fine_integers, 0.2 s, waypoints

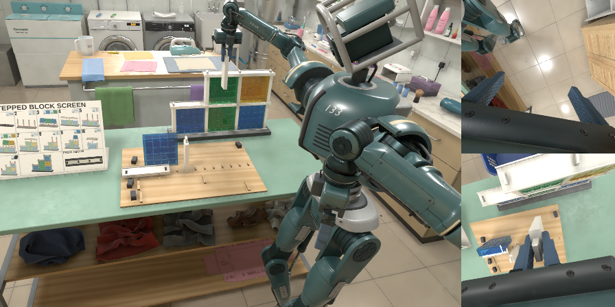R 239 -640 450, 1 -14 -99, -100 -2 0, 15. L 238 302 373, 0 -1 -100, 57 82 -1, 110. Base. Camera 588 738 855, -24 -81 -53, -97 24 7
23945,-63999,44965,21775,-21275,1508,1522,23821,30239,37331,9316,29992,-101,11000,0,0,0

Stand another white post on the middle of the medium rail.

21038,-67381,47597,21794,-21151,1519,0,23829,30238,37341,9318,29993,-100,11000,16,3,1
